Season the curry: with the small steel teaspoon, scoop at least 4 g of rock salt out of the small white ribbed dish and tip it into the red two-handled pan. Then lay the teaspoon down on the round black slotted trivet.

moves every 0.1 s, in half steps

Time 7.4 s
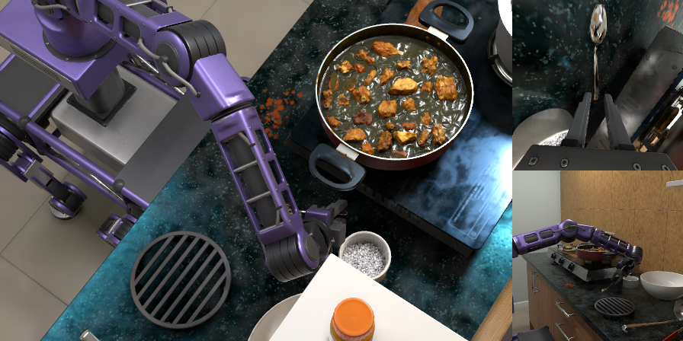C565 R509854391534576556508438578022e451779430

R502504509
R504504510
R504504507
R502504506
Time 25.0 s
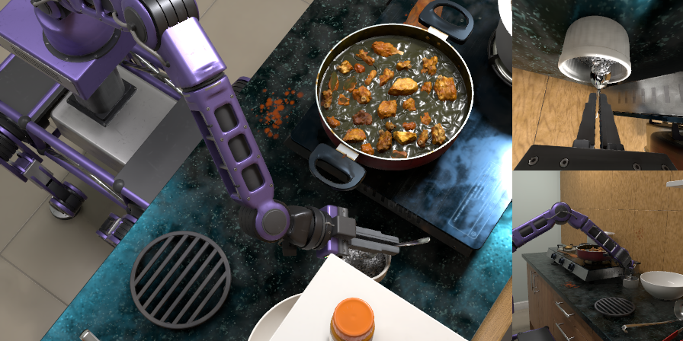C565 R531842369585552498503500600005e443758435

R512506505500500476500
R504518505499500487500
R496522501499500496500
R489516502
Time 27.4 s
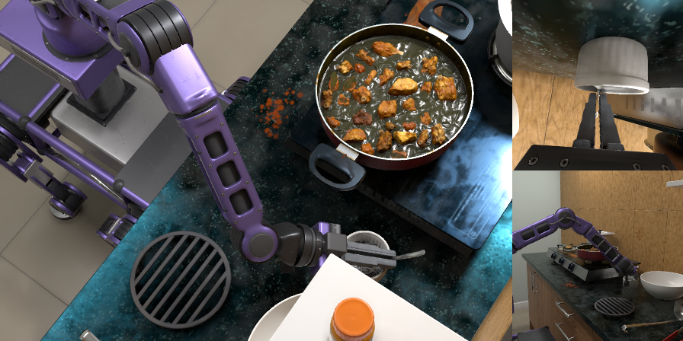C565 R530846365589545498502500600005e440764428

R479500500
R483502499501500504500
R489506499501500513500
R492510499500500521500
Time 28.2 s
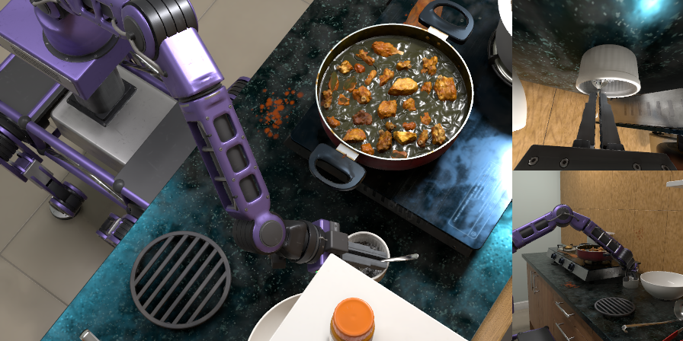C565 R526847364577563499502500600005e442761432

R510492499501500534500
R511490501500500537500
R508490501499500535500
R508492501501500534500
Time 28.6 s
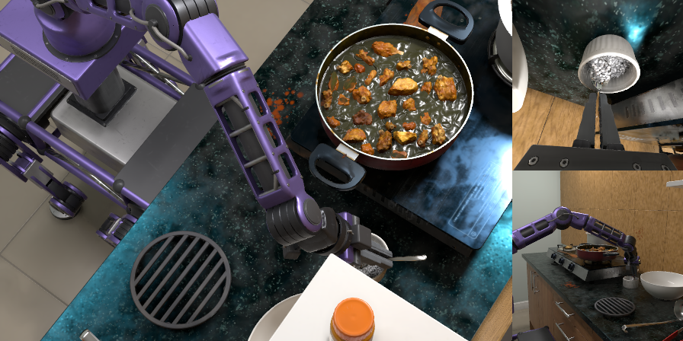C565 R528845364557582499502500600005e449764438

R510494499501500531500
R506498500501500523500
R503498500501502513500
hold
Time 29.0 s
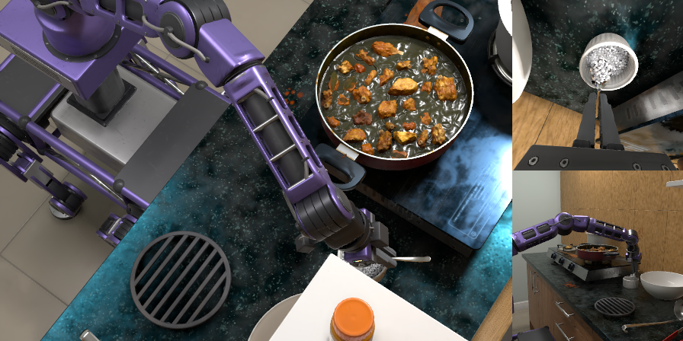C565 R529844364544590499503500600005e453771438

R501500502
hold
hold
hold
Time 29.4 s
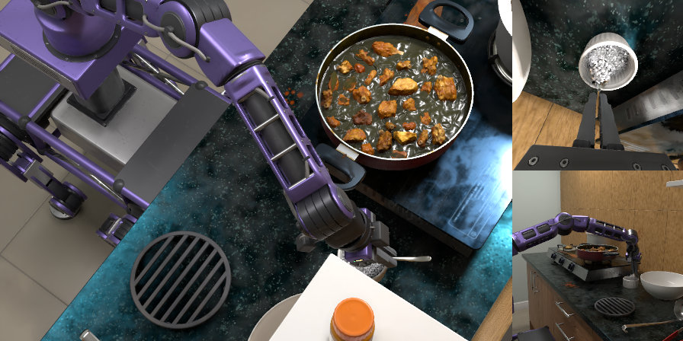C565 R529844364545589499503500600005e454771438

R500482500
R501460502500502500500
R502436506502506499500e499478514
R504418510502510499500
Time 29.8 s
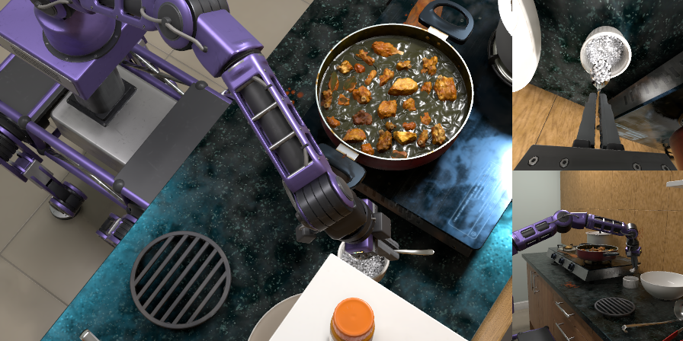C565 R529836365545589498505499600005e453768440

R506406519504514499500
R507404526504516499500
R512404538504518499500
R513406545504520499500
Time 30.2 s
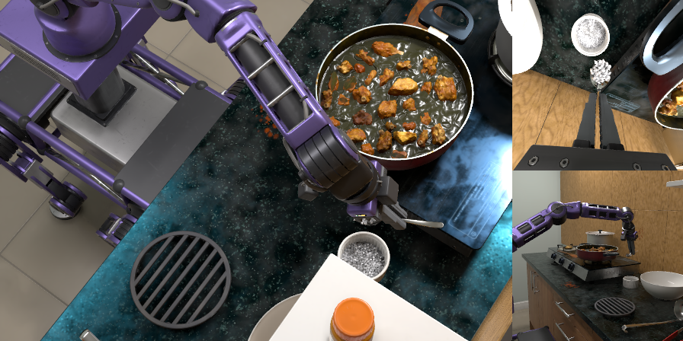C565 R531812372546589495519496598005e451758446

R516418561506522498500
R521436575506524498500e501452577
R522454589506524498500e501456592
R523474597504524499500
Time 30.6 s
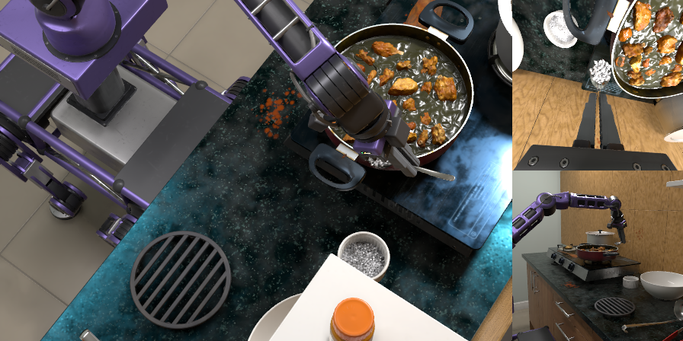C565 R536800389547588490536491593005e451748462

R524490601504524499500
R524498604504522499500
R524502604504522499500
R522502598507522496500
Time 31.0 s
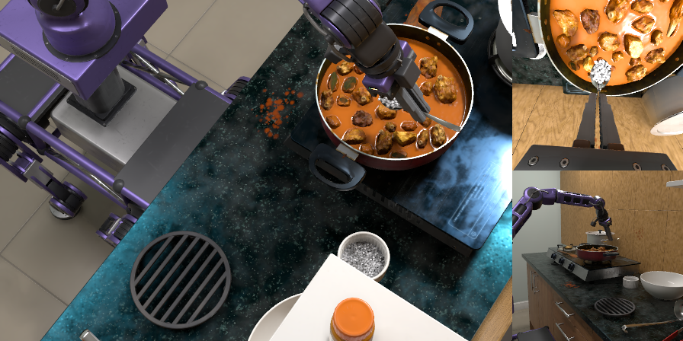C565 R541799409546588485550488586005e449741481

R519502579518516484500
R512498553527510471500e467470511
R507496526535504461500e460468479
R504494510540498457500e461470452
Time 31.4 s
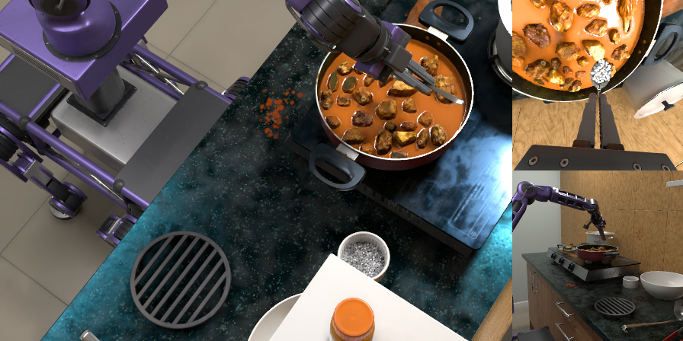C565 R544799422564577499551458575005e443735485

R499490498540498454500e466476442
R499490498540498454500
R497488497540498454500
R498486494540498454500
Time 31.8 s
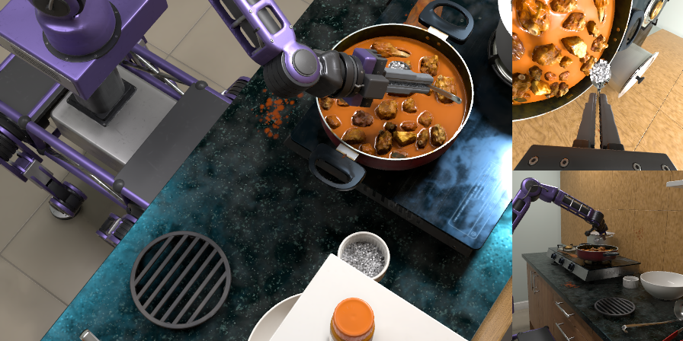C565 R544797422584552517533427560005e437731473

R496486495539498453500
R495488494537498454500
R493488492534498460500
R495490494529498467500e522530465
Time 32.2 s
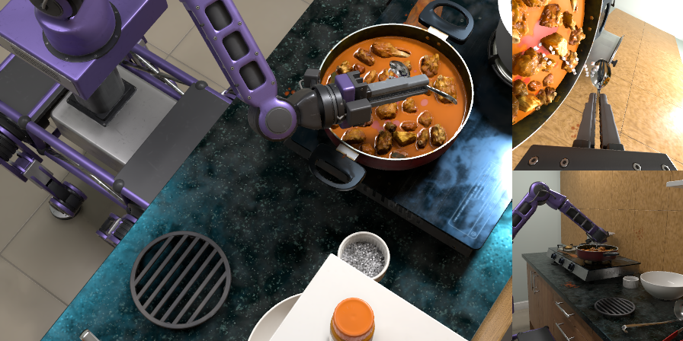C565 R543794421595515528504407537005e439736462

R496492495523498475500
R496494495514500483500
R496496498508500491500
hold
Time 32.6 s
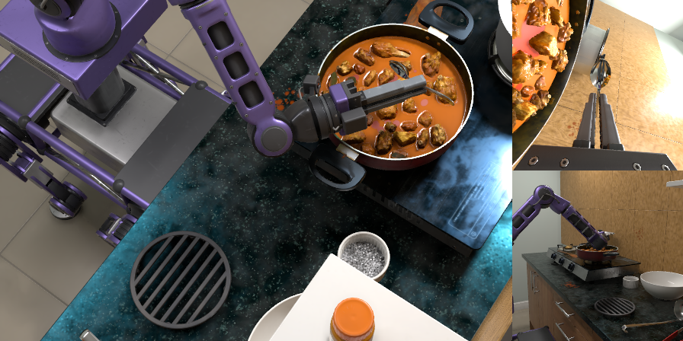C565 R542793420596498529490404525005e441739458

hold
hold
hold
hold
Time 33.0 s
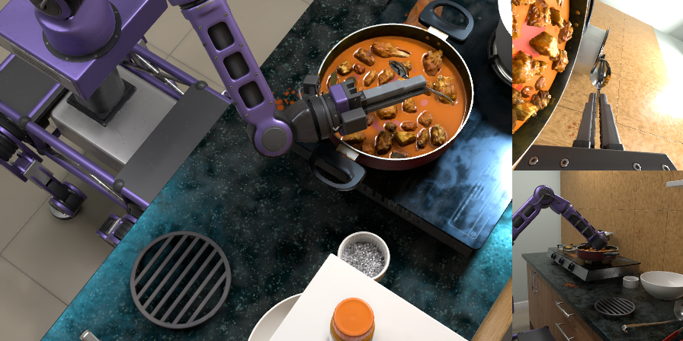C565 R542793420596498529490404525005e441739458

hold
hold
hold
hold
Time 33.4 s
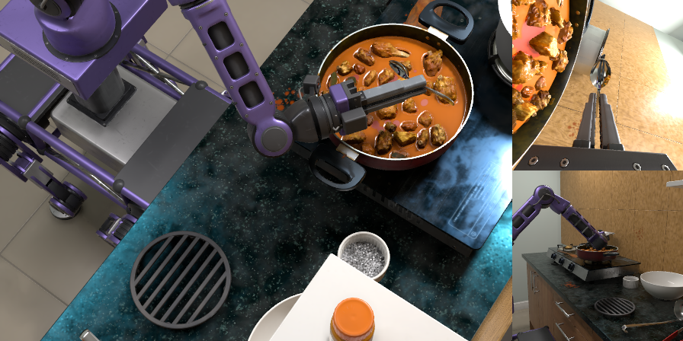C565 R542793420596498529491404525005e441739458

hold
hold
hold
hold
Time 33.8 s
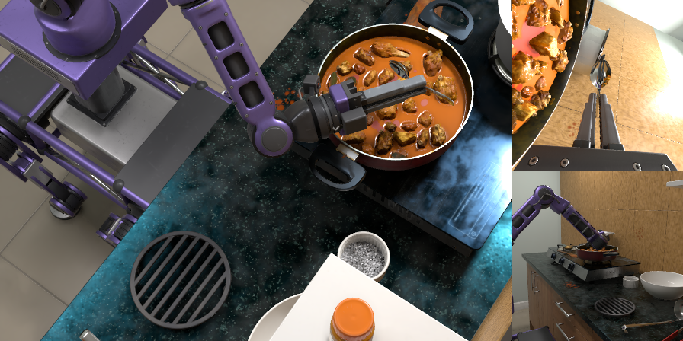C565 R542793420596498529491404525005e441739458

hold
hold
hold
hold
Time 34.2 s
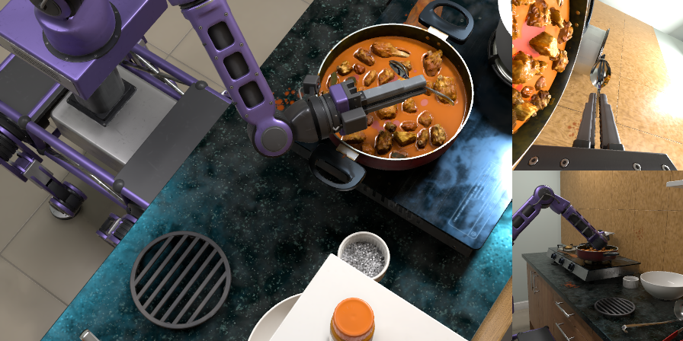C565 R542793420596498529491404525005e441739458

hold
hold
hold
hold
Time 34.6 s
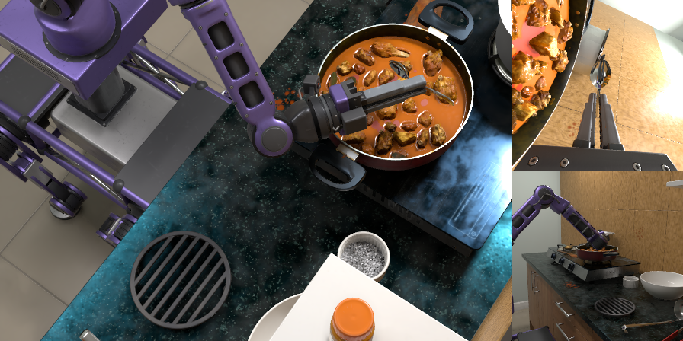C565 R542793420596498529491404525005e441739458

hold
hold
hold
hold
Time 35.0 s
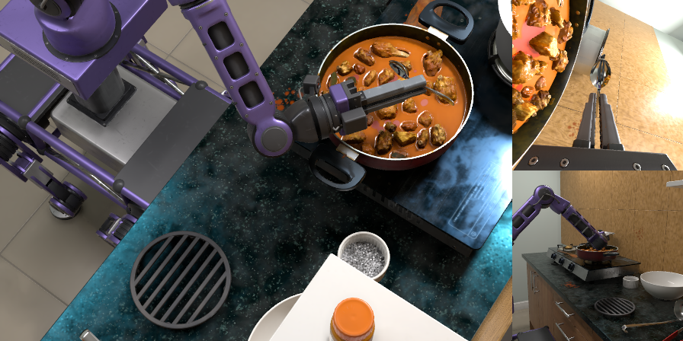C565 R542793420596498529491404525005e441739458

hold
hold
hold
hold
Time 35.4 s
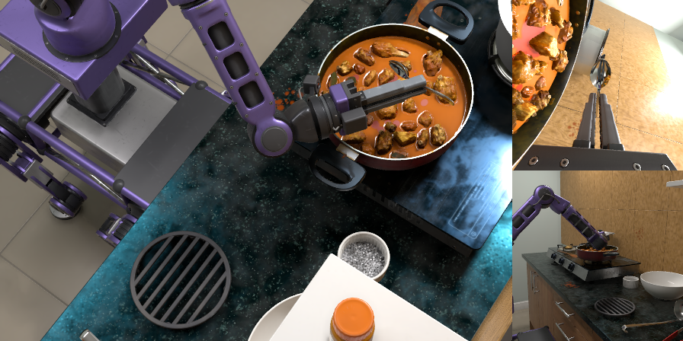C565 R542793420596498529491404525005e441739458

hold
hold
hold
hold
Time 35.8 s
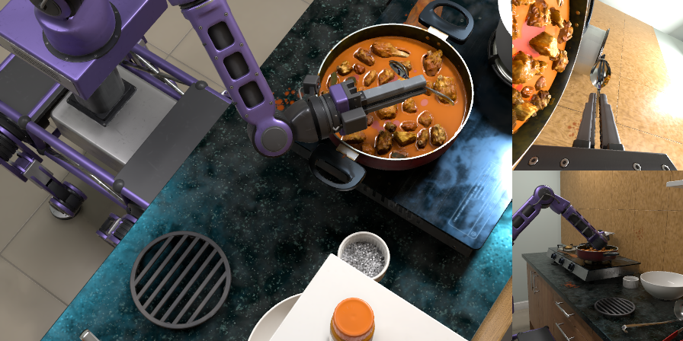C565 R542793420596498529491404525005e441739458

hold
hold
hold
R498500489494500502500
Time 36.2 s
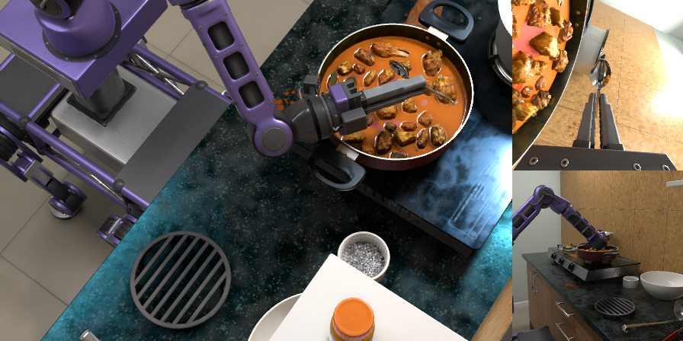C565 R542793420596499529491404526005e441739458

R495498473487498503500
R489494454480498507500
R484492437471498509500
R479488418462496512500
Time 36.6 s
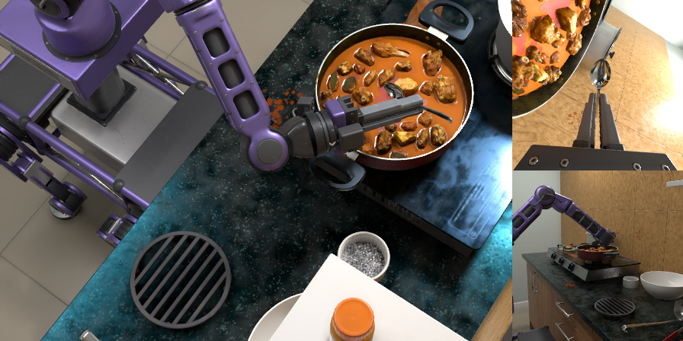C565 R539792408595510530496410543005e440740456

R477490401457496514500
R473496391449496515500e508528464
R472506389445494516500e512536463
R474528398444494518500
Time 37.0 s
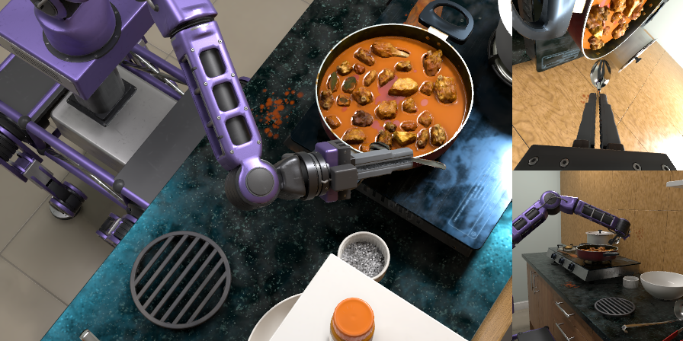C565 R533792385591533526503433575005e442746447

R478552408444496518500
R484580427448496516500
R485600444452496515500
R490608458457498514500e527532500
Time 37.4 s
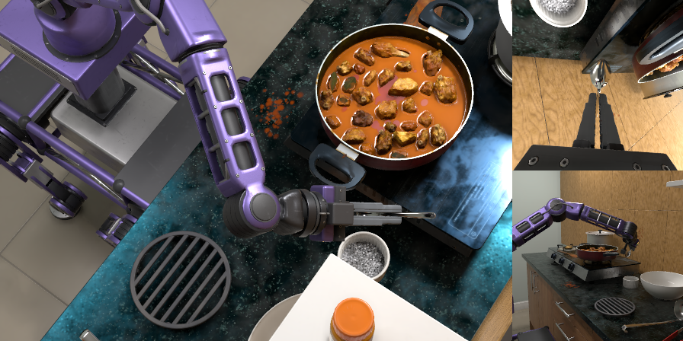C565 R529808371585550515506463593005e445754442

R492608470462498512500e531532505
R495600483471498509500e527530506
R498588491480500507500e521526503
R499564496486500505500e515520502
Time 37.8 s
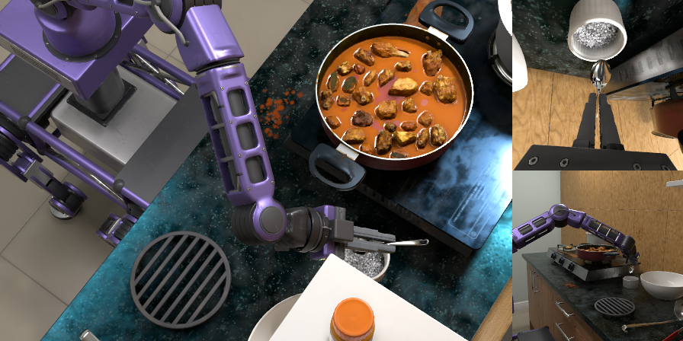C565 R528831366581559503506487599005e451761442

R499542498491500502500
R500520500
hold
hold
